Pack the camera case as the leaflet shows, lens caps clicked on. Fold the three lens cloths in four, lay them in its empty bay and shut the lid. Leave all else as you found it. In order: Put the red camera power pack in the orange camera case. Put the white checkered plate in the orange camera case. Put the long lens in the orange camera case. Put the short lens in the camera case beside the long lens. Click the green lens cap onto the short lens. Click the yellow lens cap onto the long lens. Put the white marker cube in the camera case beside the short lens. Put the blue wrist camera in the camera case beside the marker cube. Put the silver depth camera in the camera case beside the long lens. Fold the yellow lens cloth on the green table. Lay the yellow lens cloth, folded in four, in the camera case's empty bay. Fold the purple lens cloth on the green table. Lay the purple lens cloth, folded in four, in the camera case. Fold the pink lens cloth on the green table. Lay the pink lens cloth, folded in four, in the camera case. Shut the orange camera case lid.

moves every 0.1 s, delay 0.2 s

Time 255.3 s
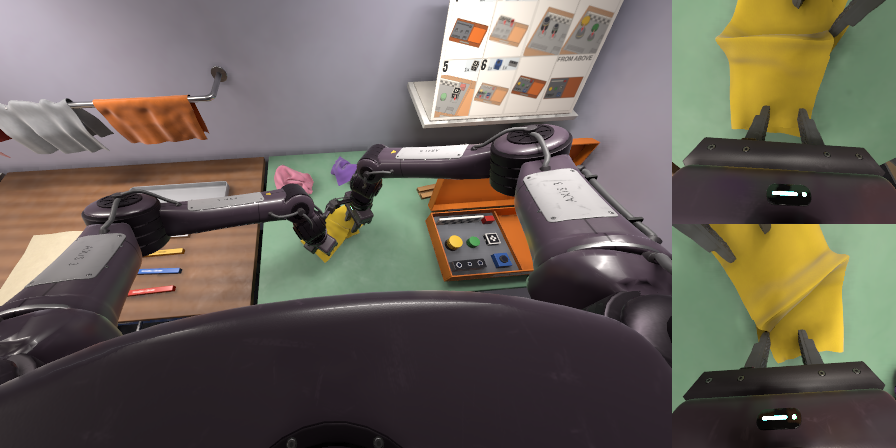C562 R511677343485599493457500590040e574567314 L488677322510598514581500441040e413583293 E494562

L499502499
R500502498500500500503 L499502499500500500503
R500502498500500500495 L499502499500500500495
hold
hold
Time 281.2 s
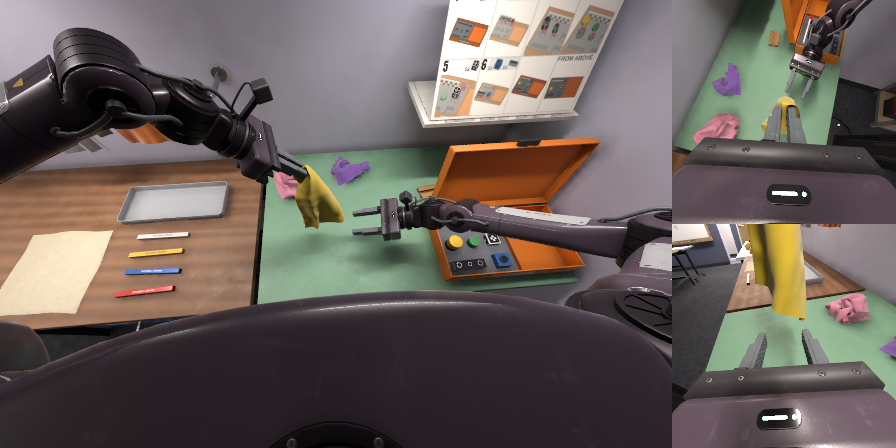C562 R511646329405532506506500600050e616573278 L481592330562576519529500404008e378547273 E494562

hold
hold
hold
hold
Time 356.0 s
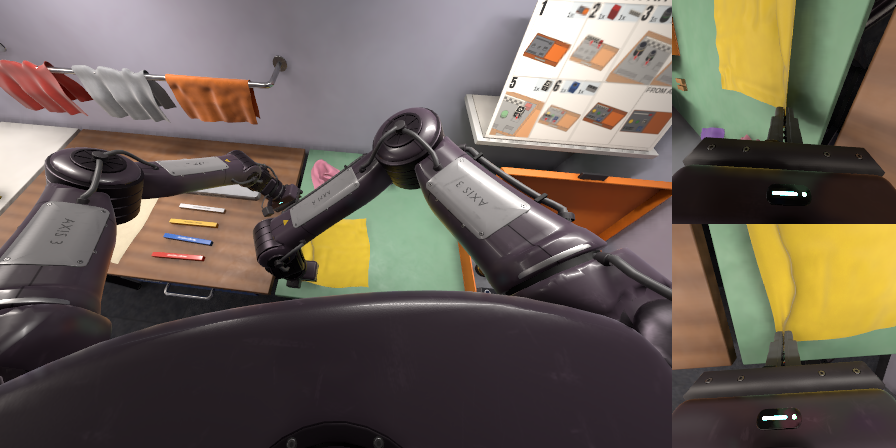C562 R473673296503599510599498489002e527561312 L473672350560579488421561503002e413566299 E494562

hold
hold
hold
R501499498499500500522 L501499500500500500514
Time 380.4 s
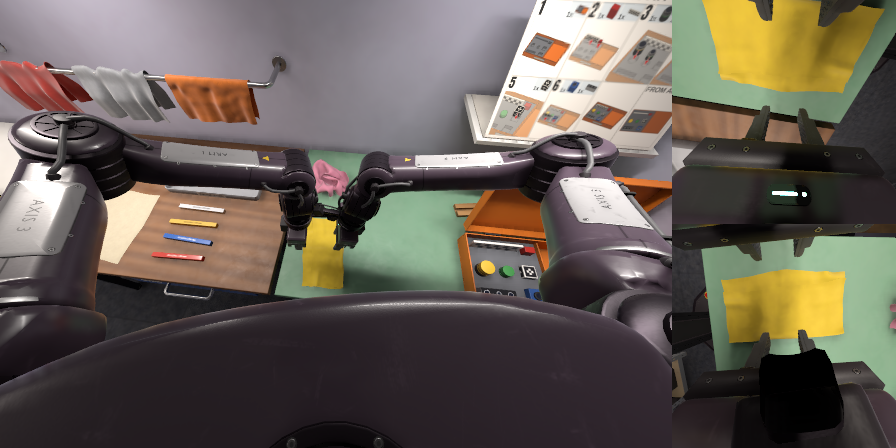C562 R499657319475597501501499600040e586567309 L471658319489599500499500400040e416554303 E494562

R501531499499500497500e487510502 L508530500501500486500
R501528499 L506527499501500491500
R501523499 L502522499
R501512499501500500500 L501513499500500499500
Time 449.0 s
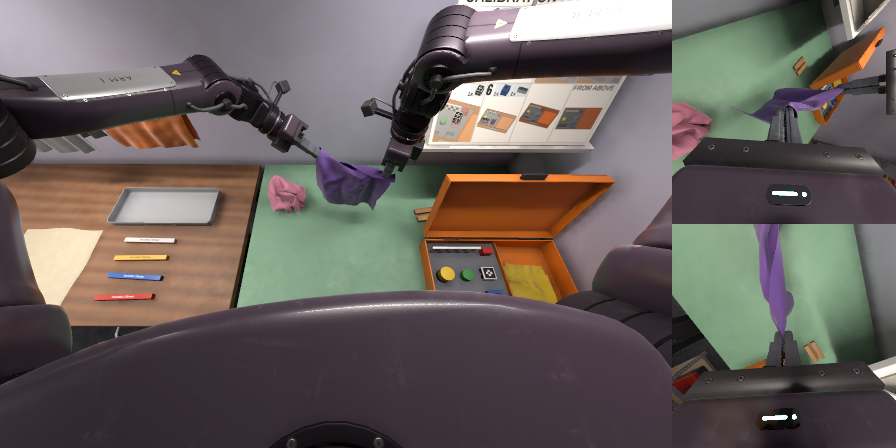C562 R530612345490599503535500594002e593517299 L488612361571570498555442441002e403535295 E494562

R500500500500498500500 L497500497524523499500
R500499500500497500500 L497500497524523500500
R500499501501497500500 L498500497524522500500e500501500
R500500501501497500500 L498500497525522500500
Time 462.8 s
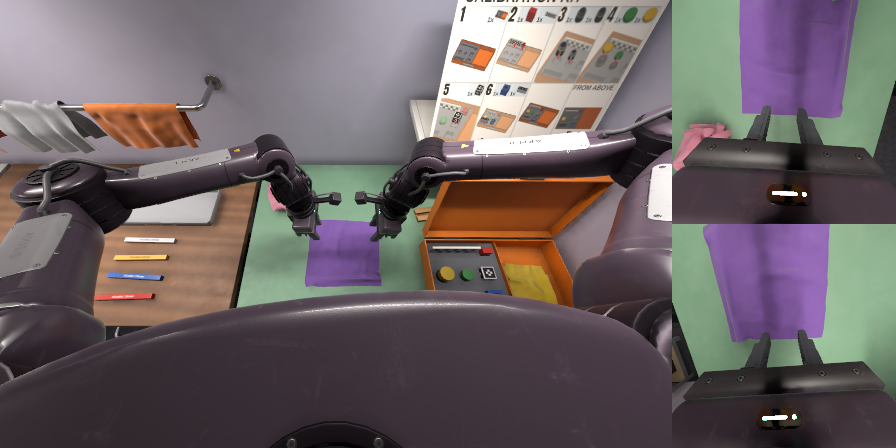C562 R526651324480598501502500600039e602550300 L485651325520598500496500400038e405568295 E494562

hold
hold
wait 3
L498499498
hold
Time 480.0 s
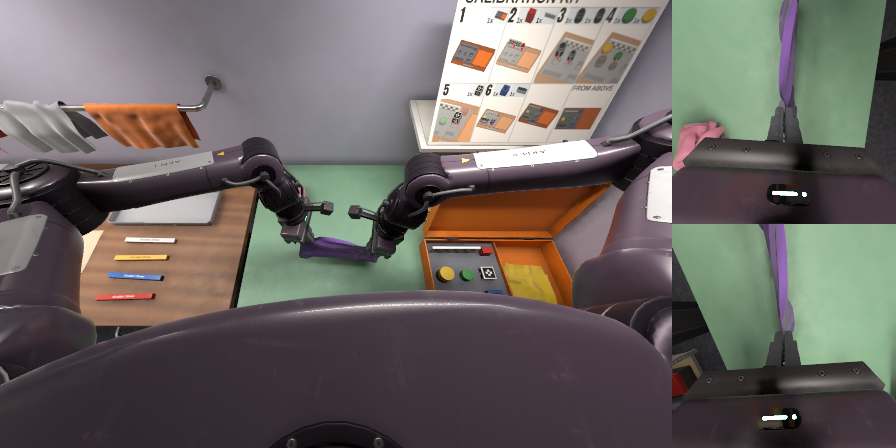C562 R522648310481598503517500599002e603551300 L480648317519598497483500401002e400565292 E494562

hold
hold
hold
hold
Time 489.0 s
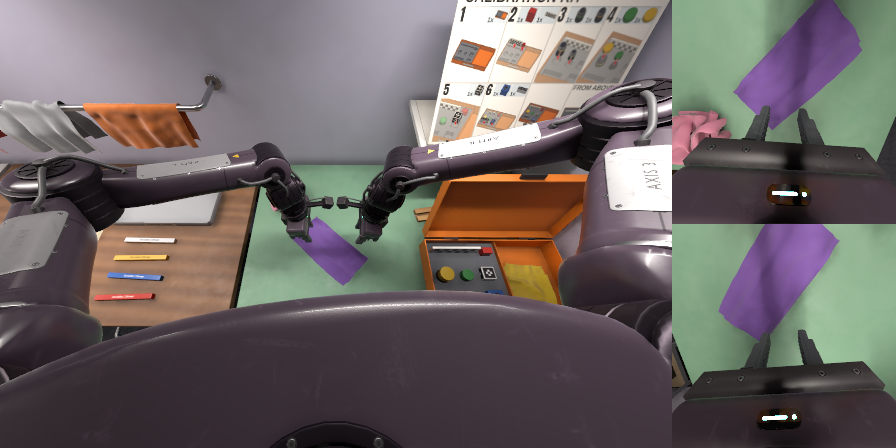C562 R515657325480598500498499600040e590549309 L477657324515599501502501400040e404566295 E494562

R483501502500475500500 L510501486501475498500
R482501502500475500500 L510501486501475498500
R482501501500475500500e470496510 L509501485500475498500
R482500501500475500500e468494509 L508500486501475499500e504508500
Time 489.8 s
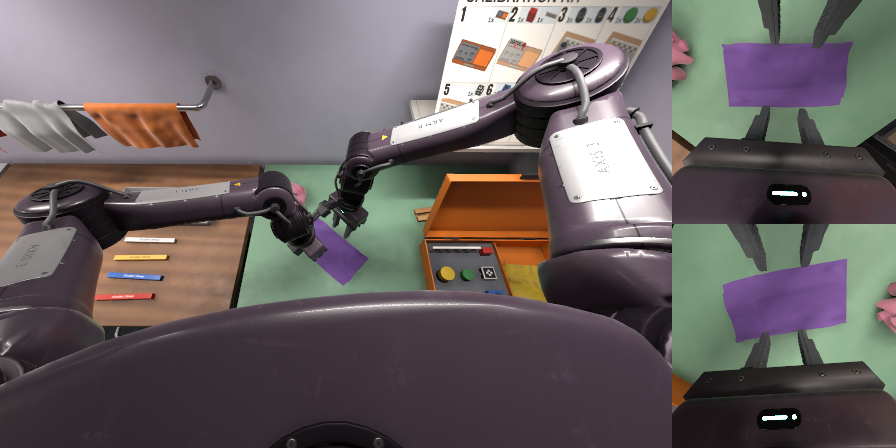C562 R501657328486598486430500571040e570544317 L483657312514598514570500428040e402573291 E494562

L501499498500499500500
hold
L500500499
hold
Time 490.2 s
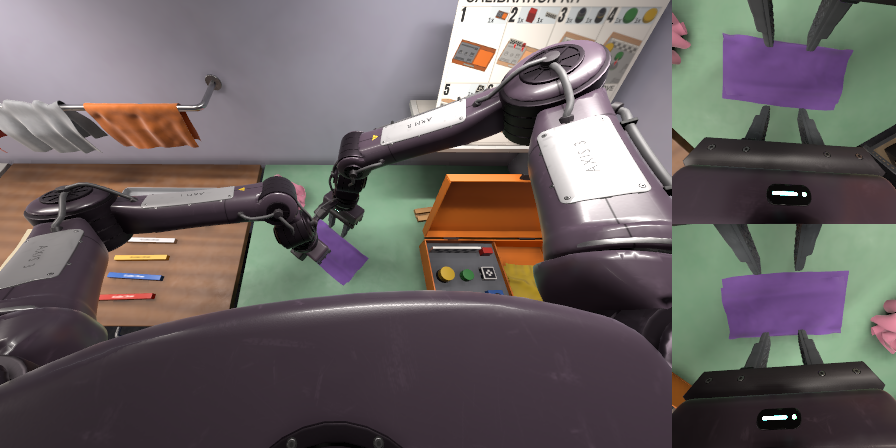C562 R500658328487598486424500566040e565544318 L484657310514598515576500435040e403575291 E494562

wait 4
R501499499 L501499500
hold
L501499499
hold
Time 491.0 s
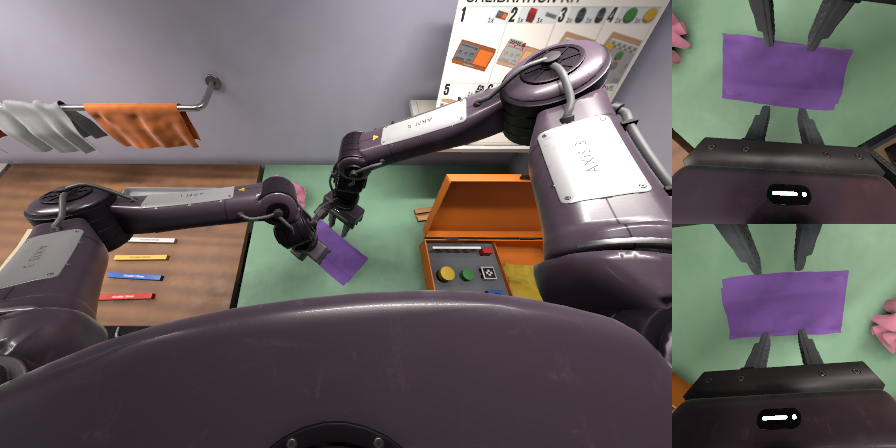C562 R500658328487598486425500566040e565544318 L484658311513598515576500435040e403575291 E494562

hold
R500513499500501500500 L501513501501501500500
R500526500 L501526503502502499500
R500532500499501500500 L500531503502502498500
R500530501 L500530503502501498500
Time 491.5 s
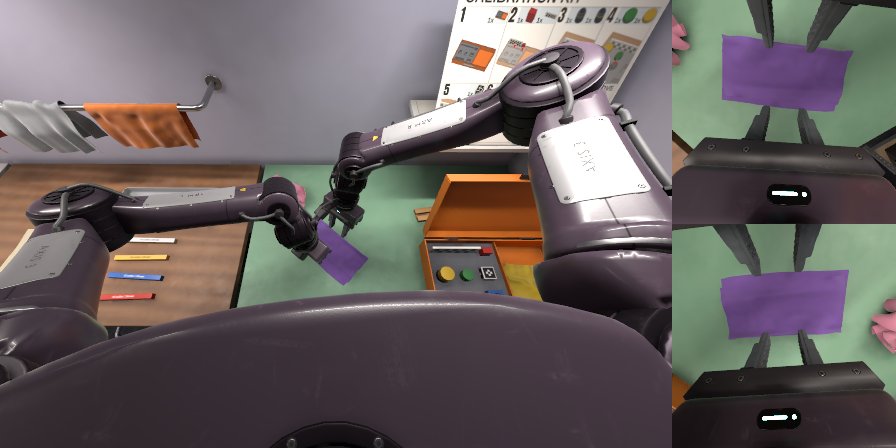C562 R500660328487598486425500566040e565545318 L485660311514598515575500434040e404576291 E494562

R500527499500501500500 L500527501
R501522499e497523498 L500522500e503507498
R500513499e500517498 L500512499e502502500
L500503499
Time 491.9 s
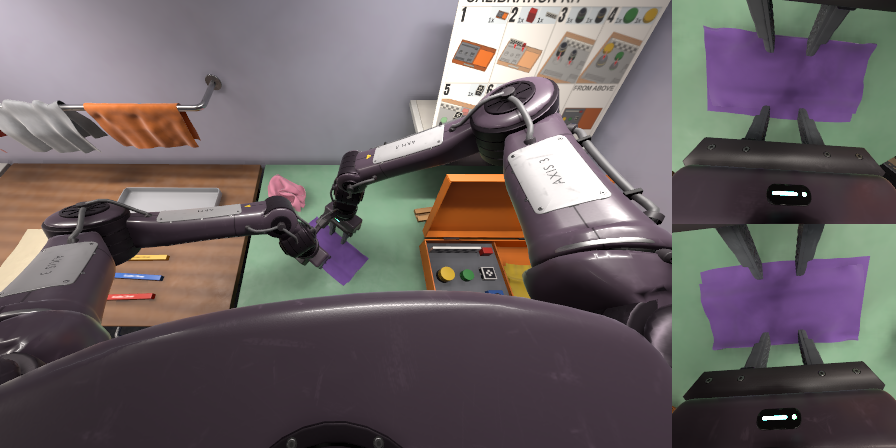C562 R500673329487598485426501567040e561555318 L485673312516597517574500433040e403582287 E494562

hold
hold
R501500499 L500500500
R501501499 L501501500
R501502499 L501502499
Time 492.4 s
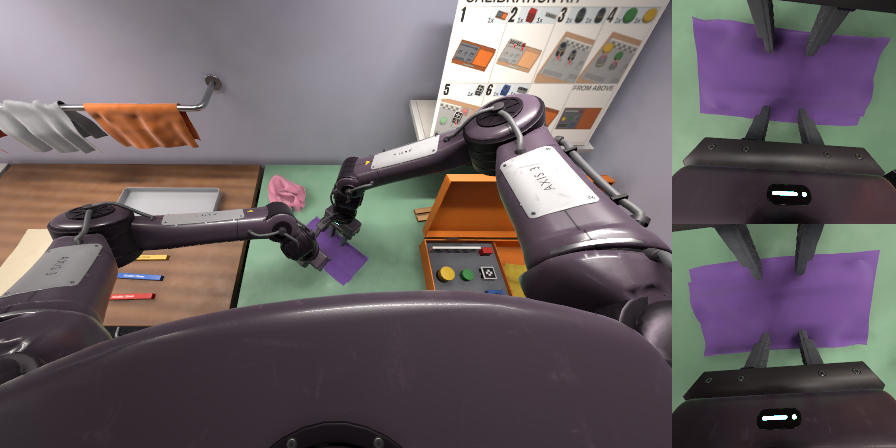C562 R500677329487598485426500567040e561559317 L485676312516597517574500433040e404583287 E494562

R500502499 L500502499
R500502499 L500502499
R500502499 L500502499
R500502499500500500490 L500503499500500500490
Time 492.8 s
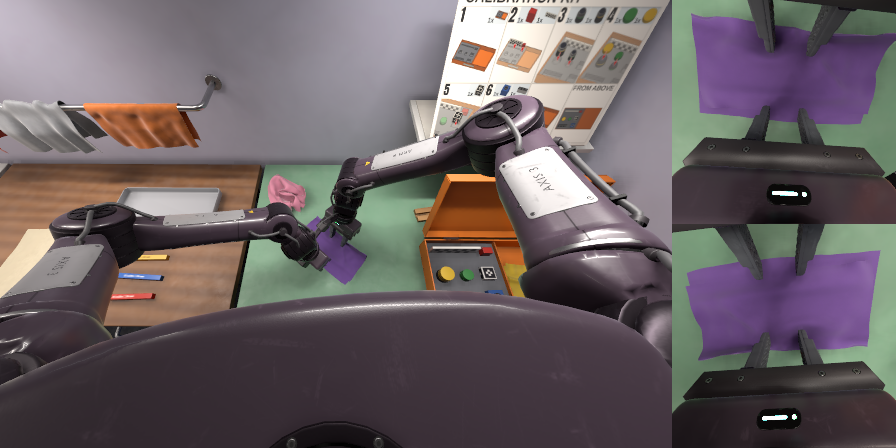C562 R500677329487598485426500567040e561559317 L485677313516597517574500433040e404583287 E494562

R500502499500500500490 L500503499500500500490
R500502499500500500490 L500502499500500500490
hold
hold
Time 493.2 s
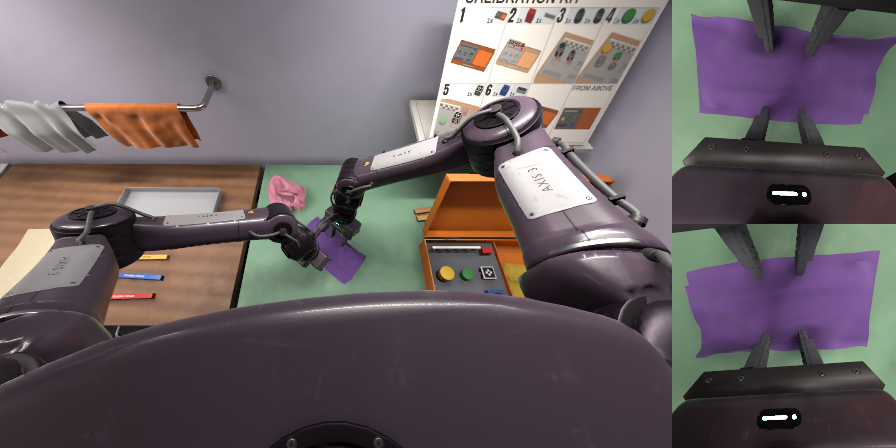C562 R500678329487598485426500567040e561560318 L485678313516597518574500433040e404583287 E494562

R501502498
R501502498500500500492 L500502499500500500492
hold
hold
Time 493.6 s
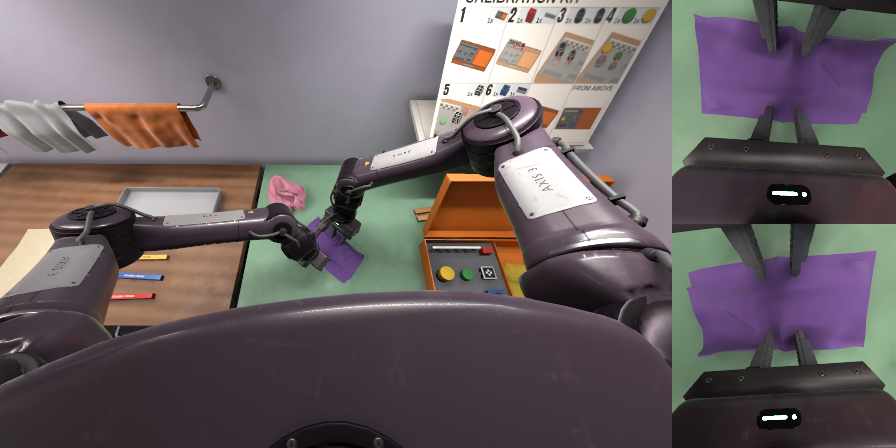C562 R500678329487598485426500567030e561560318 L485677313516597518574500432024e404583287 E494562

L500501499
hold
L500502499
R501502498500500500490 L500502499500500500491
R501502498500500500490
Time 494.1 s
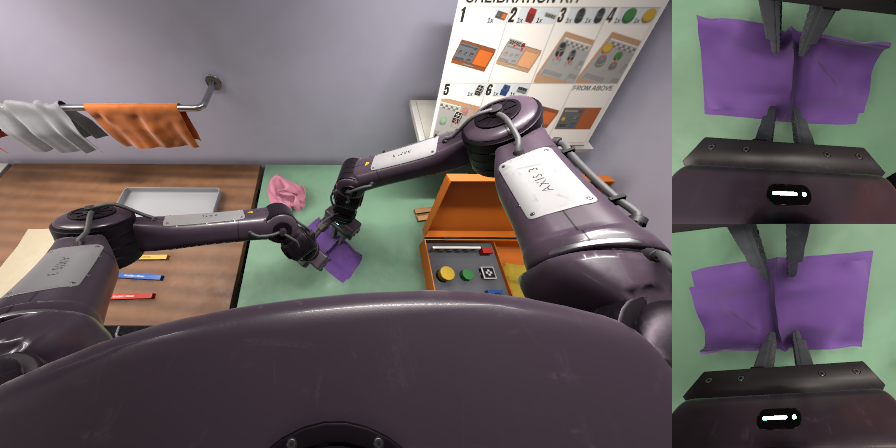C562 R500678329487598485426500568023e561560318 L485677313516597518574500432022e404583287 E494562

R501502499500500500503
hold
hold
hold
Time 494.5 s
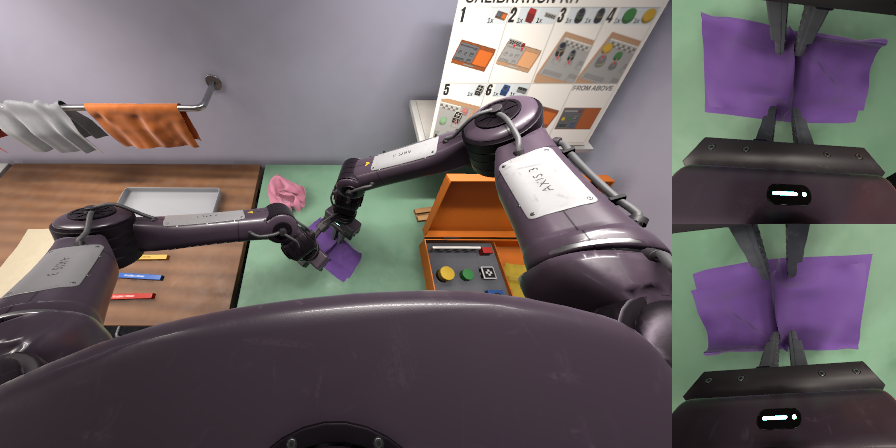C562 R500678329487598486426500567013e561560318 L485677313517597518574500432014e404583287 E494562

R501502498499500500492 L499502499500500501495
hold
hold
hold
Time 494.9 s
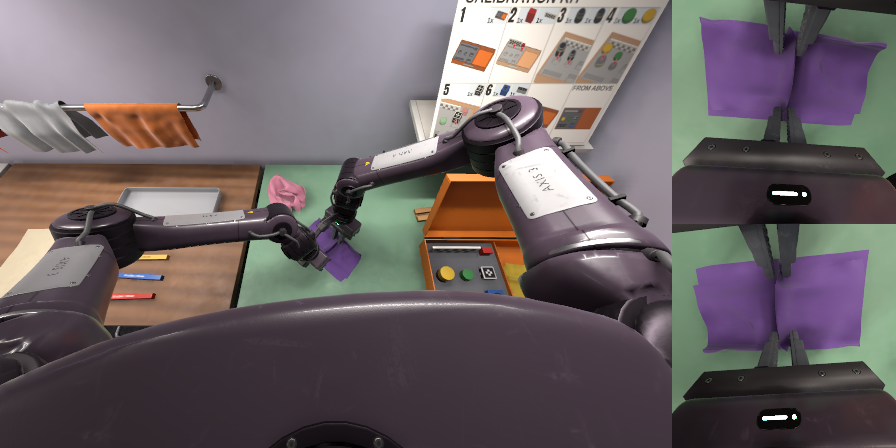C562 R500678329486598485426500568016e561560318 L485677313516597518574500432008e404583287 E494562

hold
hold
R501502498500500500495 L500502499500500500495
hold
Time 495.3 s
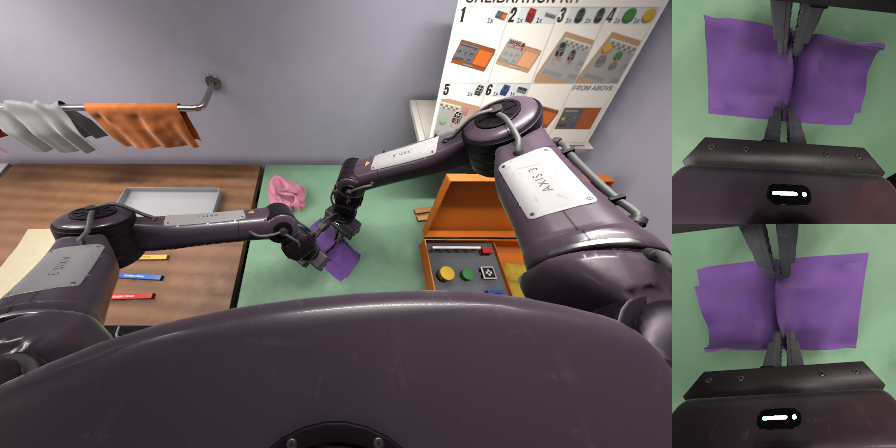C562 R500677329486598485426500568007e561560318 L485677313516597518574500432008e404583287 E494562

hold
hold
R501503499
hold
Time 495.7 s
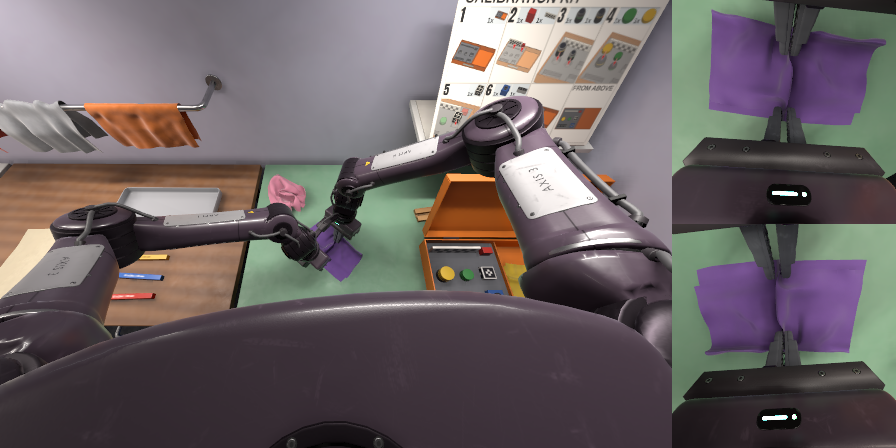C562 R500678329486598485426500568002e561560318 L485677313516597518573500432007e404583287 E494562

R501502498 L500502498
hold
hold
hold
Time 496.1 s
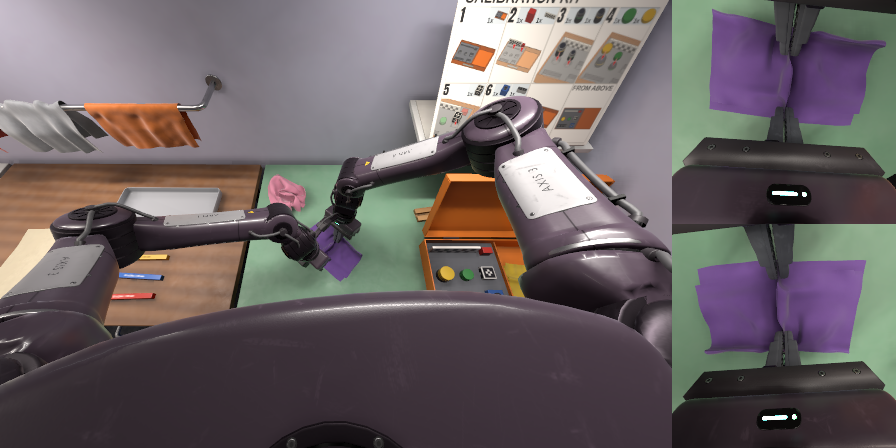C562 R500678329486598485426500568002e561560318 L485677313516597518574500432002e404583287 E494562

hold
hold
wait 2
R501493498 L500492498499500501500
R501483499 L499483498498500501500
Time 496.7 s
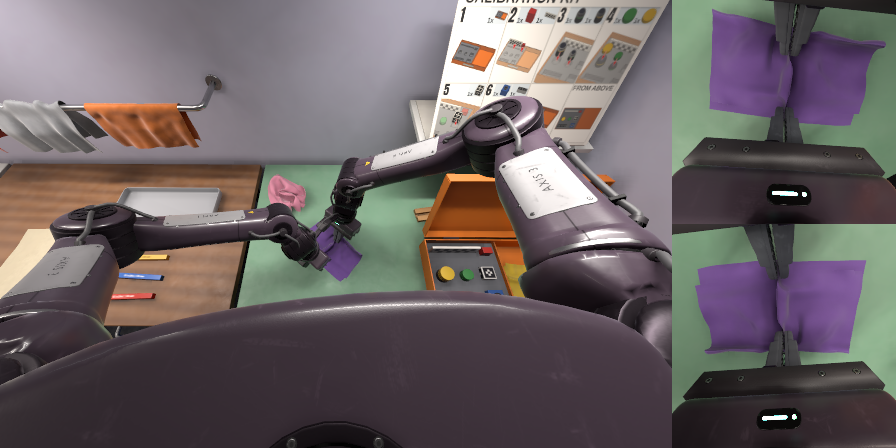C562 R500677329486598485426500568002e561560318 L485677313516597518574501432002e404583287 E494562

R501477500 L500477499498500501500
R501476498 L500476499
R500476498501500499500 L500477498498500502500
R500479499 L500479499
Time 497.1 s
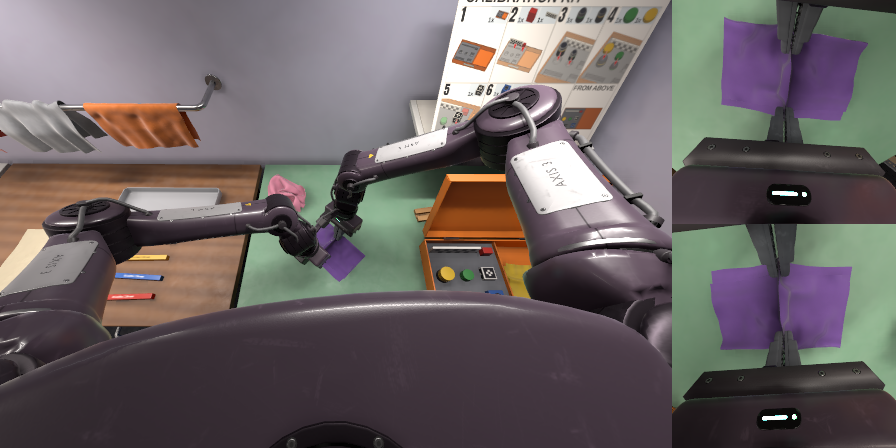C562 R500670329486598485426500568002e564556317 L485670312515598516574500432002e404581288 E494562

R501487499 L500487499
hold
hold
hold
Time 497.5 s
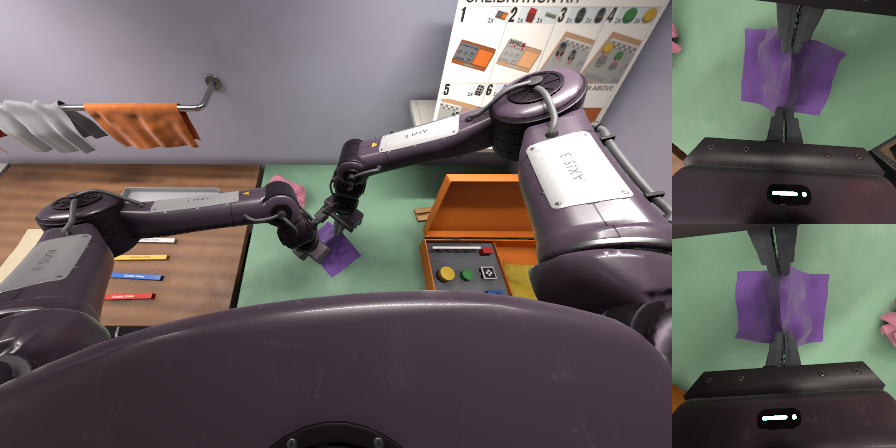C562 R500663329487598486426500568002e566551318 L484663312514598514574500432002e404578290 E494562

R500500499
R500493499 L500493499
R500482500 L501481499
R500473500e504483499 L501473500499500501500e503483510
R500471499e504482499 L500472500e504475513
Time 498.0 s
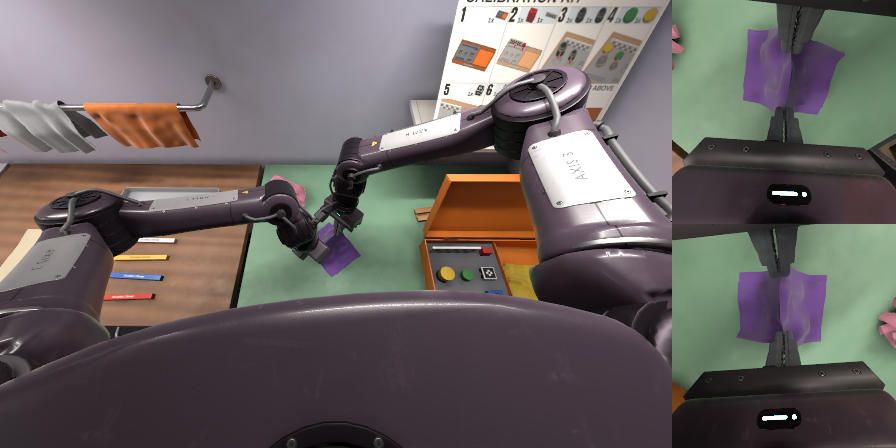C562 R500661328487598486426500568002e566550317 L484661312514598514574500432002e404578290 E494562

R500472499499500500500e505484498 L501472499e503472512
R500472500e505485498 L501472499499500501500e503472511
R499476498500503500500e505488498 L498476500499503501500e501472508
R497483495500509500500 L494483501500509501500e496474503
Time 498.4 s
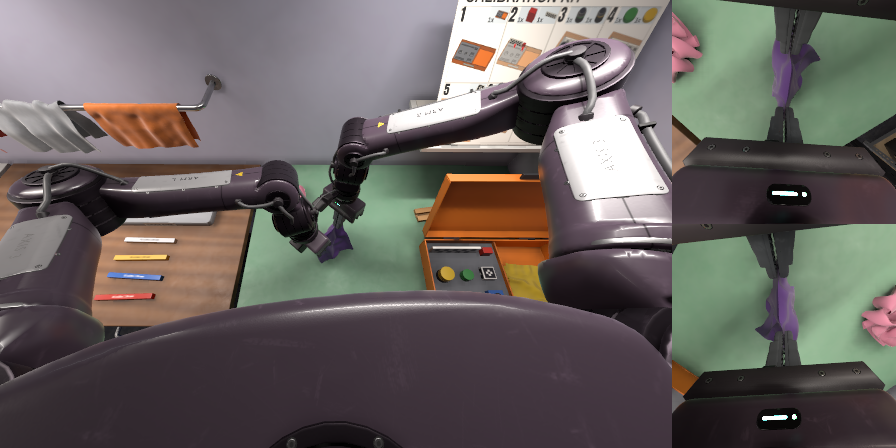C562 R500649329487598485426500568002e569543317 L485649312513598514574500432002e404568294 E494562

R496488491500514500500 L491488501500513501500e492479499
R496490491500515500500 L490490501499515500500e491485496
R496490491500515500500 L491490501499515500500e488492494
R496490492500515500500 L491490501500515500500e489492494
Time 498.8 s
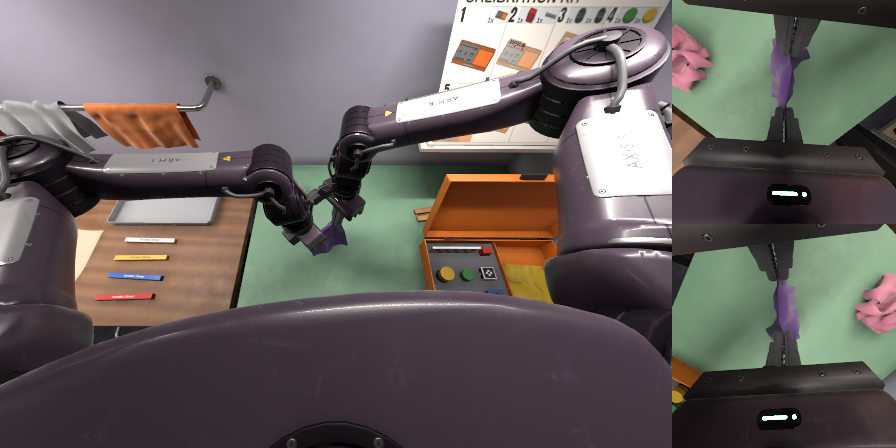C562 R498642327485598488438500578002e572539316 L482642313513599511563500422002e403557296 E494562

R497490491500515500500 L490490501500515501500e491492495
R497490491500514499500 L490490500500515501500e492493495
R497490491500514499500 L491489501500514501500e494492496
R496490491500515500500 L491490501500514500500
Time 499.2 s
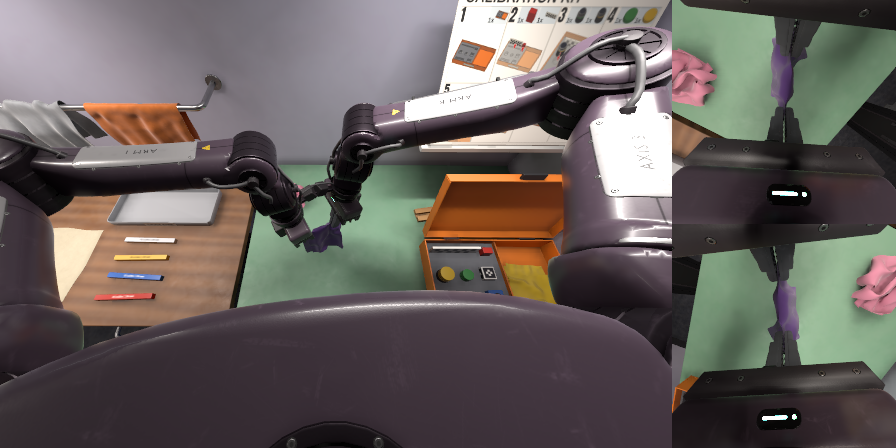C562 R497637323482598491457500590002e575539315 L478638314515599507544500410002e398553293 E494562

R496490491500515500500 L491490501500515500500
R495492489500514500500 L492492499500515501500
R493492488500514500500e499502501 L493492499500514501500e499490499
R493492488500515499500e494500502 L494492500500514501500e499483499
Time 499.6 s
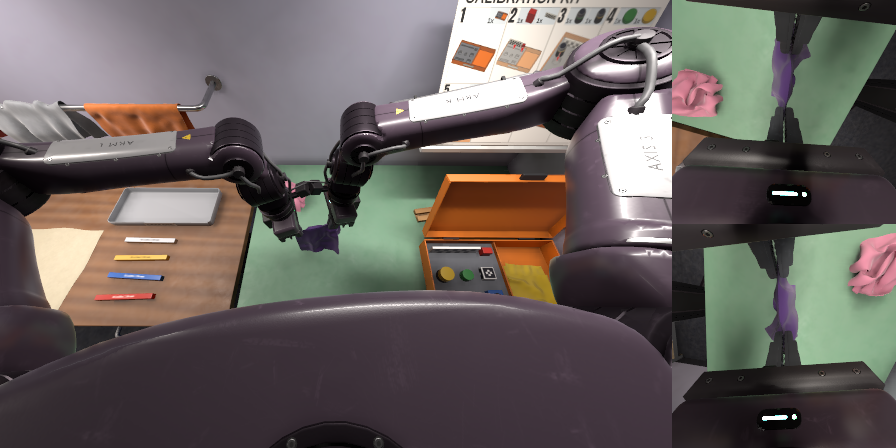C562 R495634320481598496478500598002e577539315 L474633315516599504522500402002e395550291 E494562

R493492488500515499500e493498502 L494492500500515501500e501483500
R493492488500515500500 L494492499500515501500
R493492488500515500500 L493492499500515501500e501490499
R494492488500514500500 L494492499500515501500e501485499
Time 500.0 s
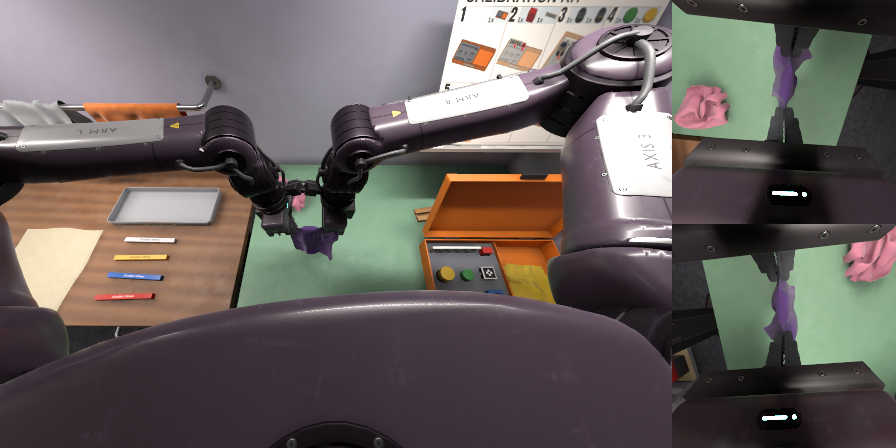C562 R492630315481598500500500600002e575539315 L471630315515599500500500400002e394544290 E494562

R494492488500514500500 L494492500500514501500e501484499
R494492489500515499500 L494492499500514501500e501488499
R495494490500511499500 L495494499500511501500
R498497495500505500500 L497497499500506500500
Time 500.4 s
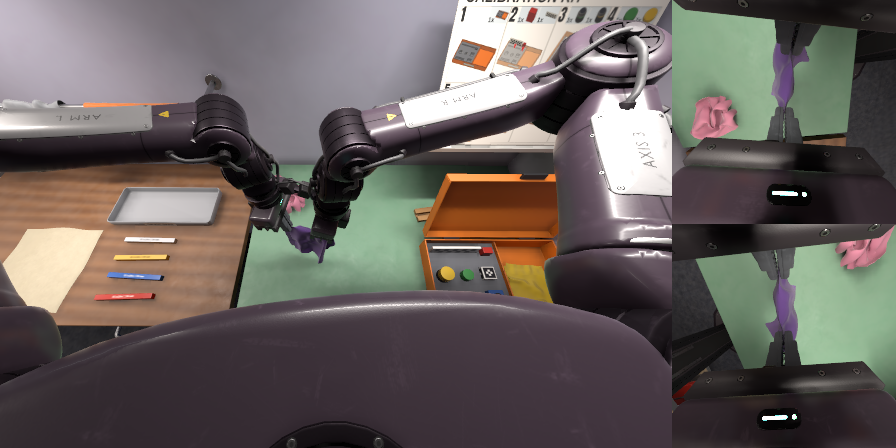C562 R489627310482598504523500597002e572538316 L468627315513599497478500402002e394538289 E494562

hold
hold
hold
hold
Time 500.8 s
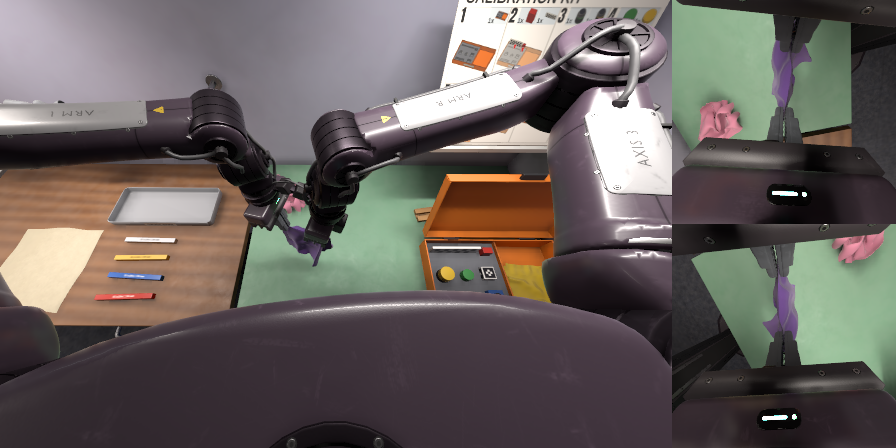C562 R488626309483598505530500595002e570538316 L467626315513599496470500405002e394536289 E494562

hold
hold
B500500499
B500499493
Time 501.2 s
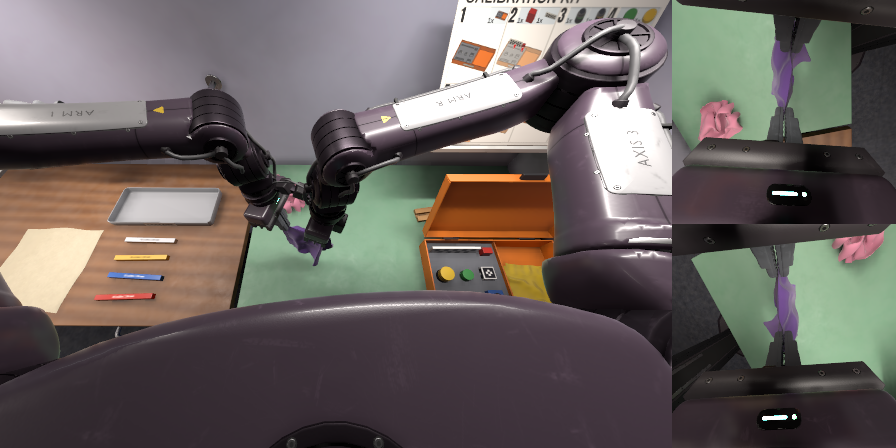C562 R488626309483598505530500596002e569538316 L467626315513599496470500405002e394536289 E494562

B500497485
B501495477
B501494469
B501492461
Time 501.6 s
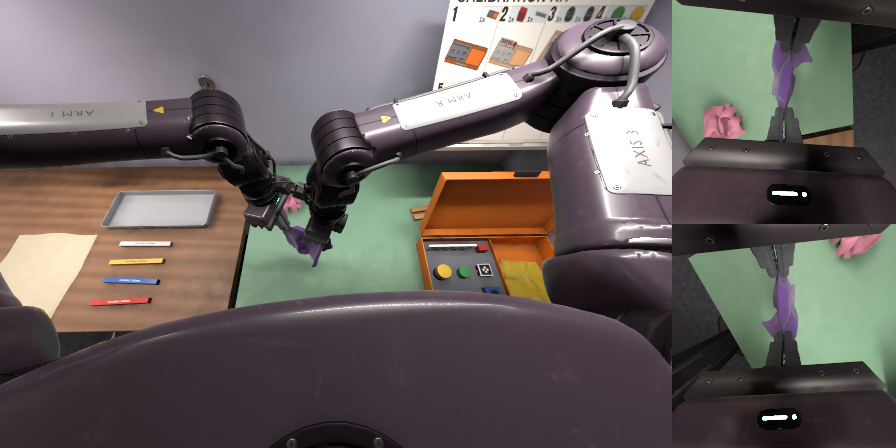C562 R488626309483598505530500596002e569538317 L467626315513599496470500405002e394536288 E494562

B501491454
B502490447
B502489441
B502487435
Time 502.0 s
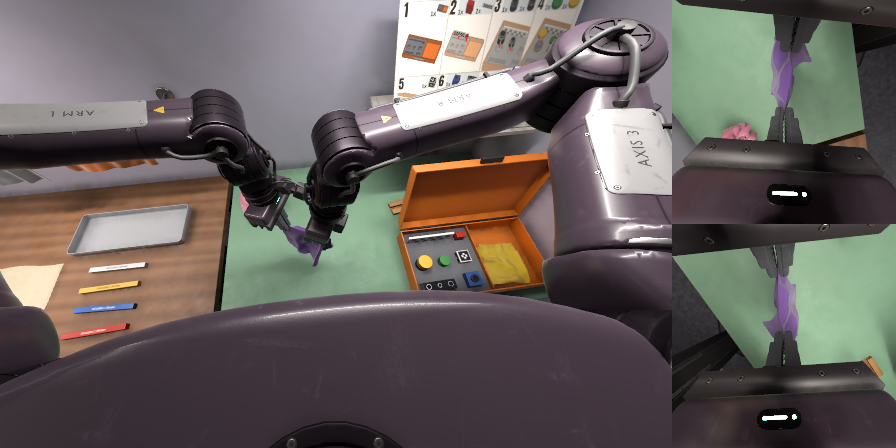C562 R488626309483598505530500596002e567538317 L467626315513599496470500405002e392536286 E494562

B501486431
B501485427
B502485423
R501499498 B502485421
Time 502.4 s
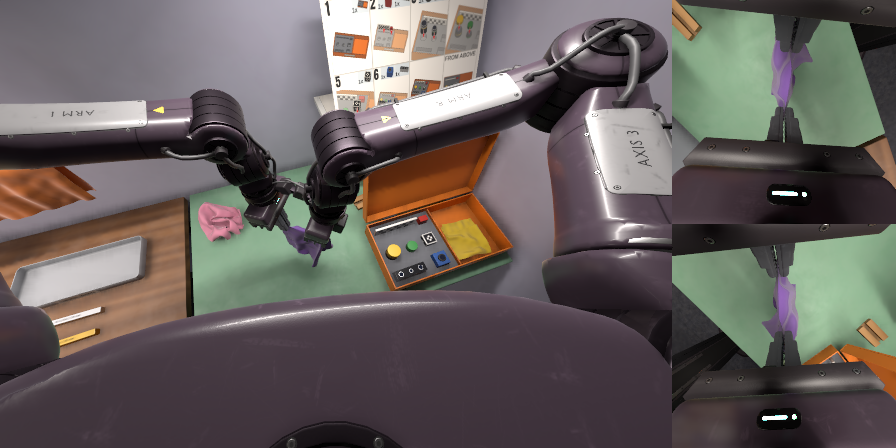C562 R488626309483598505530500596002e566538318 L467626315513599496470500405002e391536285 E494562

B501484420
B501484418
B502484418
B502484419
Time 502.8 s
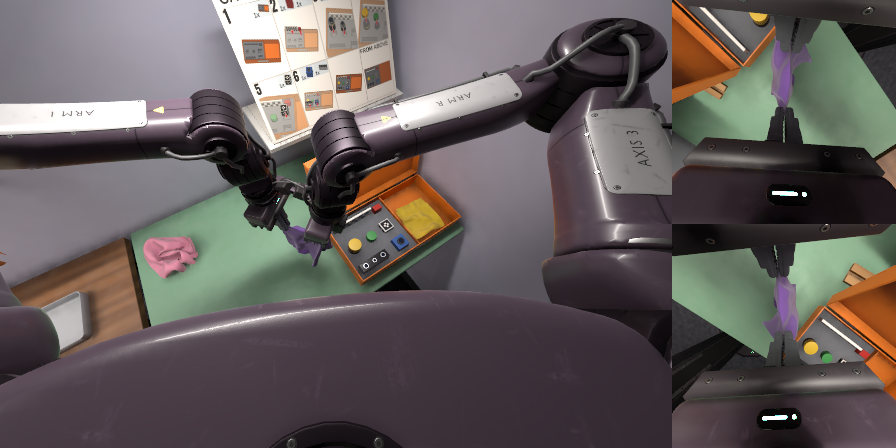C562 R488626308483598505530500596002e566538318 L467626315513599496470500405002e391536285 E494562

B502485422
B501485423
B501486426
B501486431
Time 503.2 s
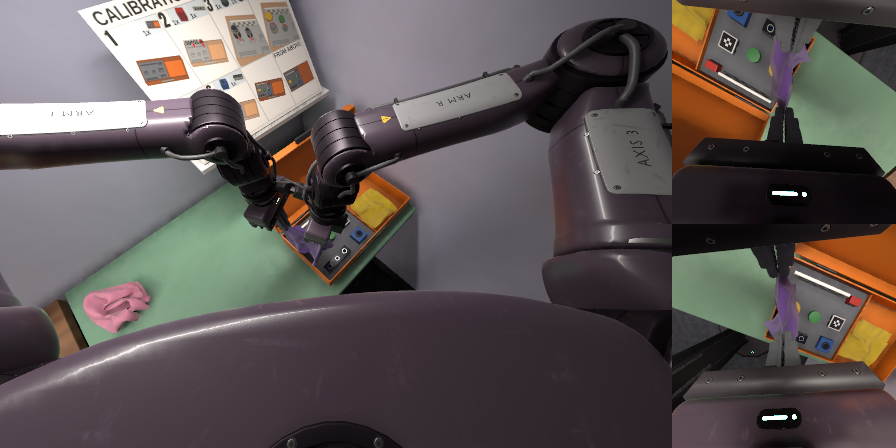C562 R488626308482598505530501596002e566538318 L467626315513599496470500405002e391536285 E494562

B502487436
B502489441
B501490447
B501491454
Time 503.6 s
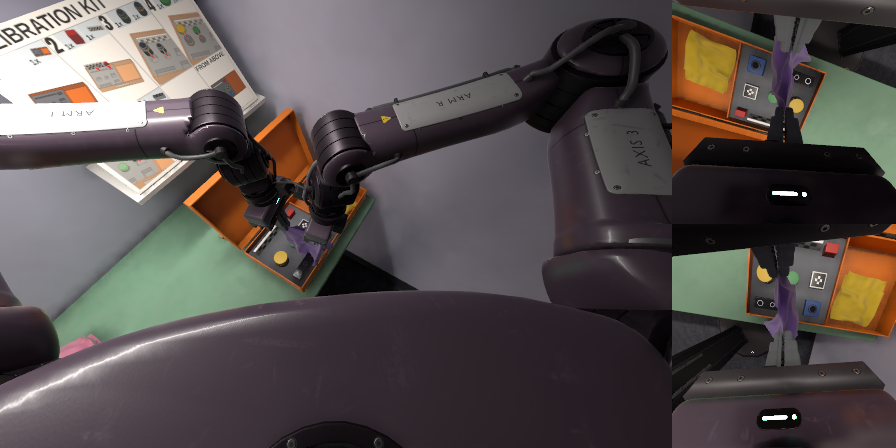C562 R488626309482598505530500596002e566538318 L467626315513599496470500405002e391536286 E494562

L500499498 B501492462
B501494469
B501496477
B501498485
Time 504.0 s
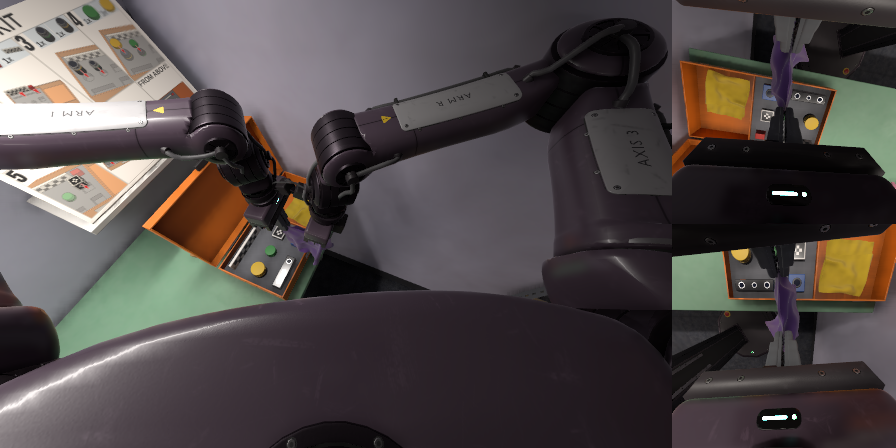C562 R488626309482598505530500596002e568538317 L467626315513599496470500405002e392536287 E494562

hold
hold
hold
hold
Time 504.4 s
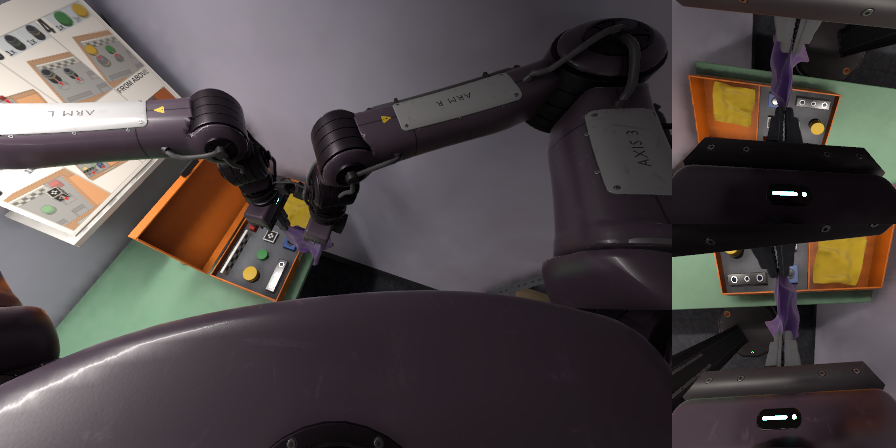C562 R488626309482598505530501596002e569538316 L467626315513599496470500405002e394536288 E494562

hold
hold
hold
hold
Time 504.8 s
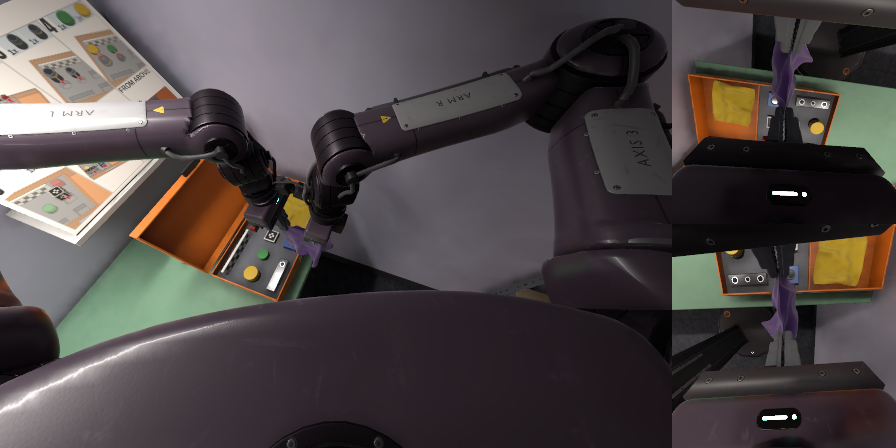C562 R488626309483598505530500596002e569538316 L467626315513599496470500405002e394536289 E494562

hold
hold
hold
hold
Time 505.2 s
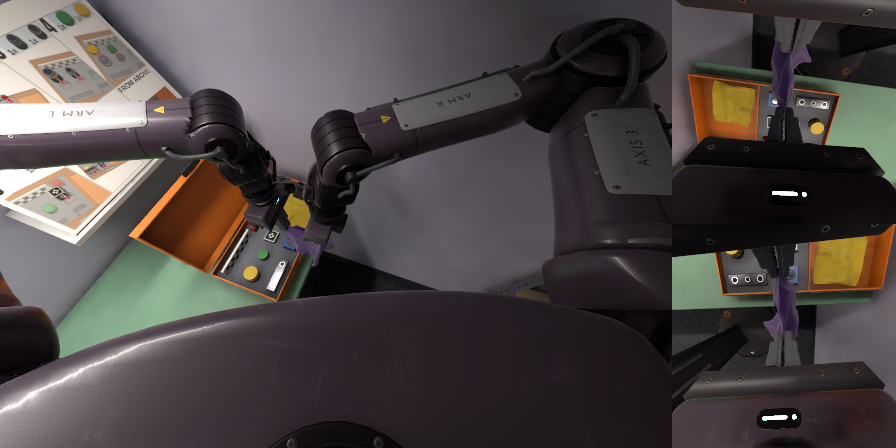C562 R488626309483598505530500596002e569538316 L467626315513599496470500405002e394536289 E494562

hold
hold
hold
hold
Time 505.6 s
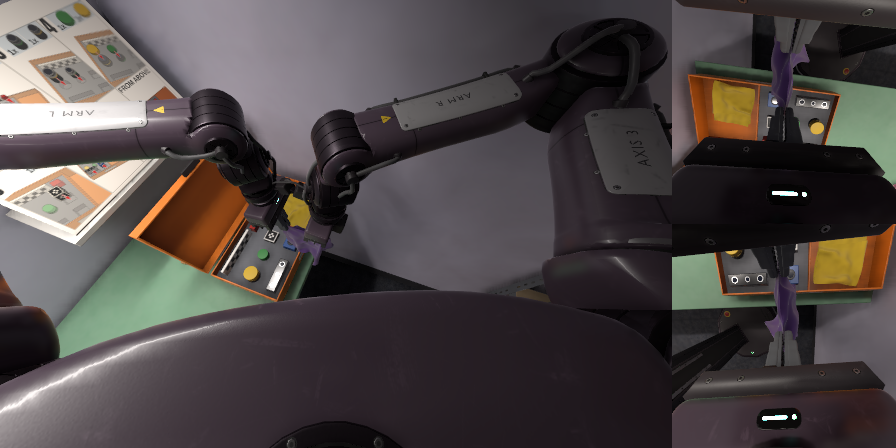C562 R488626309483598505530500596002e569538316 L467626315513599496470500405002e394536289 E494562

hold
hold
hold
hold
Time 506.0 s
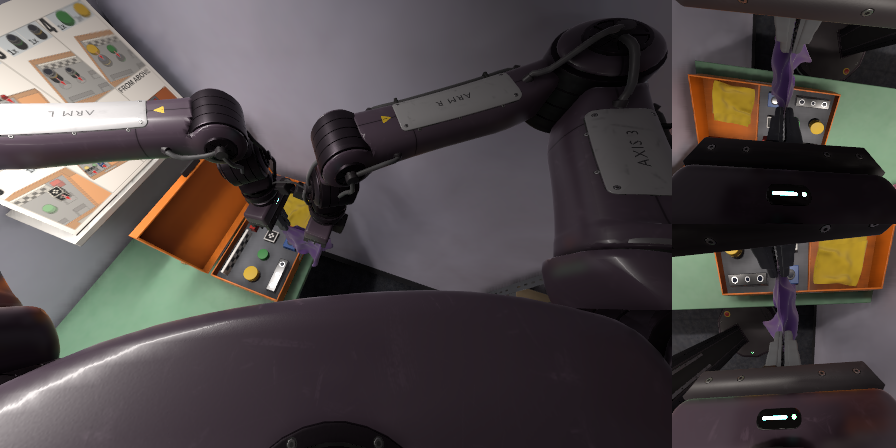C562 R488626309483598505530500596002e569538316 L467626315513599496470500405002e394536289 E494562

hold
R488502497 L488502498500501501500
R475505495500501500500 L475505496
R469507495501502500500 L469507496501501501500
R469506495501502501500 L469507495501501502500
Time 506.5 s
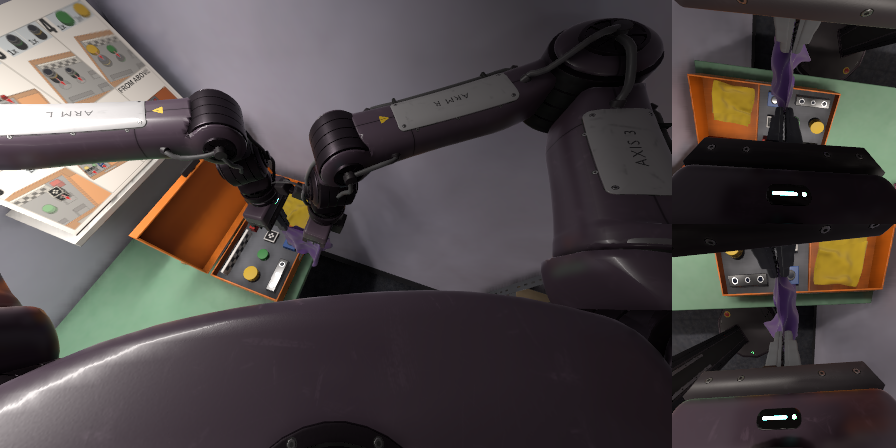C562 R485626308482598505530501596002e567538317 L465626315512599496469500405002e392537288 E494562

R471506495 L470507495501501502500
R472506495500501501500 L472506496501501502500
R472506495500502501500e469503498 L473506496501502502500
R472506495 L472506497501502502500e489500484
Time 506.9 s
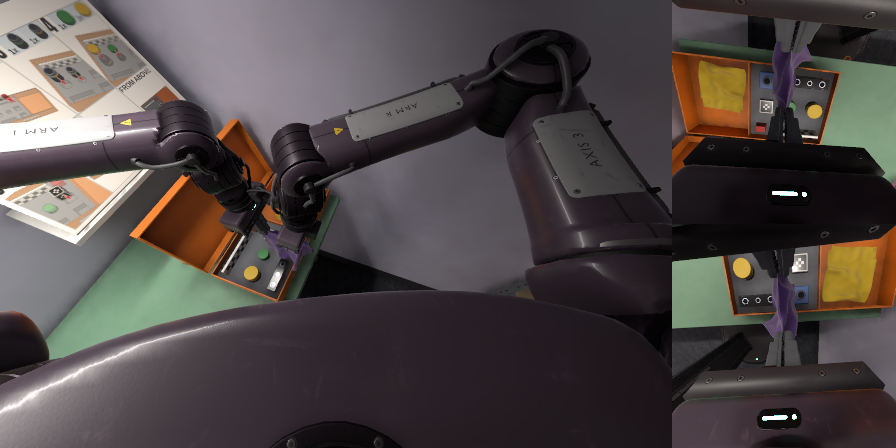C562 R471630307482598506532500595002e551542318 L450630313510599497468500405002e383539277 E494562

R471506495501501501500 L471507496500501502500
R474507495501501501500 L473508497500501502500
R486514499 L485515499
R498521503 L497521503501500501500
